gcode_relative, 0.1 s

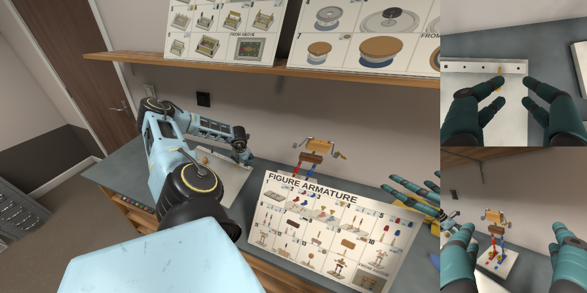R 642 164 337, 21 98 -8, 98 -21 0, 112, tips 19 -66 131, 19 66 131, -19 66 131, -19 -66 131. L 360 580 119, 31 27 -91, 66 -75 1, 26, tips 18 21 131, 19 -21 131, -19 -21 131, -19 21 131. Base. Head 72 38. Camera 79 85 653, 24 75 -62, 95 -30 0

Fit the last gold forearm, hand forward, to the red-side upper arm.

T2 G91 G1 X-3.7 Y6.3 Z-11.8 A0.0 B-0.1 C-0.3 S25.9
